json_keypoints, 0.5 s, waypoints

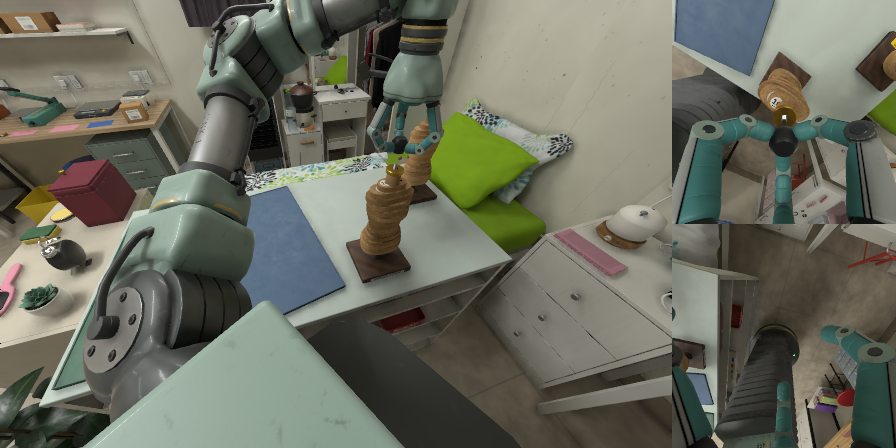R 573 -260 348, 0 0 -100, -70 -71 0, 131, tips 0 -112 126, 47 27 146, -47 27 146. L 458 241 340, -1 0 -100, 82 58 -1, 23, tips 0 19 130, 17 -10 130, -16 -10 130. Base. Head 43 45. Camera 87 55 543, 51 48 -71, 68 -73 0
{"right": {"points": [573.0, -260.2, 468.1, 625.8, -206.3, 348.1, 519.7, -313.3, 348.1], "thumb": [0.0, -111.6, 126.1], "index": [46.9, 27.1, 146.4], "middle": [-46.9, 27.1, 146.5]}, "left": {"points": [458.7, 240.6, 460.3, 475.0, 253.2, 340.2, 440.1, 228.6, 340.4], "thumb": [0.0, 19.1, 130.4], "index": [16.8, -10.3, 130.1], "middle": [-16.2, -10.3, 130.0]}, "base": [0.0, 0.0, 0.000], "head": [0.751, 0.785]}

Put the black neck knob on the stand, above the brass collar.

{"right": {"points": [572.1, -260.0, 468.7, 625.1, -206.1, 348.9, 518.9, -313.0, 348.6], "thumb": [0.0, -111.1, 126.4], "index": [47.0, 27.2, 146.3], "middle": [-46.7, 26.9, 146.3]}, "left": {"points": [458.1, 239.3, 458.9, 468.5, 247.0, 338.8, 445.8, 231.0, 339.0], "thumb": [0.0, 2.5, 118.7], "index": [-5.5, 3.0, 111.5], "middle": [4.7, 2.1, 113.9]}, "base": [0.0, 0.0, -0.001]}
